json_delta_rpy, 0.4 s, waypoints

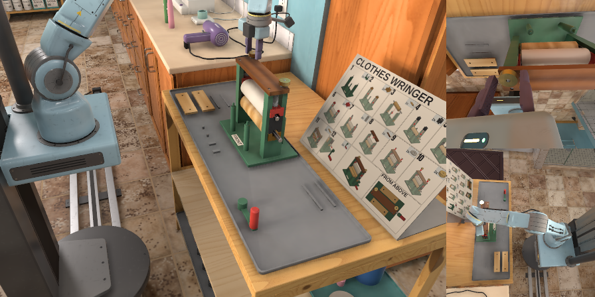R 614 -42 249, 1 1 -100, 17 -98 -1, 40. Base. Camera 176 -967 644, 28 76 -58, 94 -34 1

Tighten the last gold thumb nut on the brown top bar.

{"arm": {"position": {"x": 13.7, "y": 9.7, "z": 0.6}, "rotation": {"roll": -0.1, "pitch": 0.0, "yaw": 51.5}}, "base": {"forward": 0.0, "left": 0.2, "turn_left": 0.0}}
